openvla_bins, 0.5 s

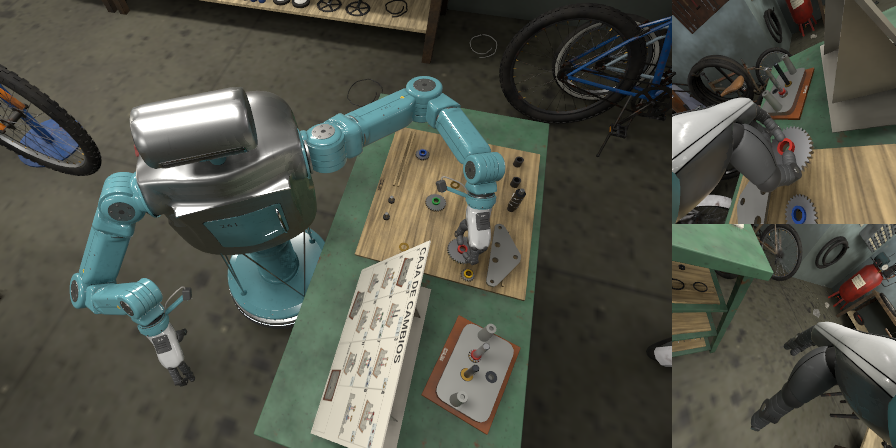R -377 329 1001, 3 41 91, 27 88 -40, 96, tips 15 -12 123, 21 106 124, 4 106 125. L 315 67 992, -10 51 85, -21 -85 48, 9, tips 18 -30 107, 18 -63 108, 7 -44 63. Base. Camera 1026, -6 -49 -87

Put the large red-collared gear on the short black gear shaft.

128 128 128 128 128 128 255 128 128 128 128 128 128 128 128 128 140 194 61 124 100 78 0 128 128 128 128 128 128 128 128 128 128 128 128
